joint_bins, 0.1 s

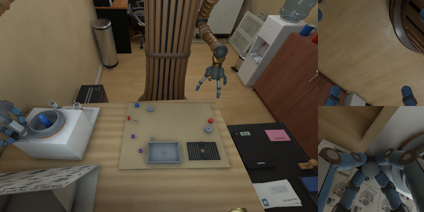R joints 59 87 -107 60 96 -74 -78, 740 -640 968, -1 0 -100, 20 98 0, 29, tips 0 -24 178, 23 1 179, -1 24 178, -25 -1 178. L joints 0 -46 9 138 0 -92 95, 200 323 752, 0 11 -99, 20 -97 -10, 195, tips 0 110 179, 110 0 179, 0 -110 179, -110 0 179. Torso joints 421. Base. Camera 1036 -112 1492, -65 4 -76, 1 100 4

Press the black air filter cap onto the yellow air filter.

130 128 128 132 126 131 131 18 128 128 128 128 128 128 128 128 128 128 128 128 128 128 128 128 128 128 128 255 128 128 128 128 128 128 128 128 128 128 128 128 128 128 128 128
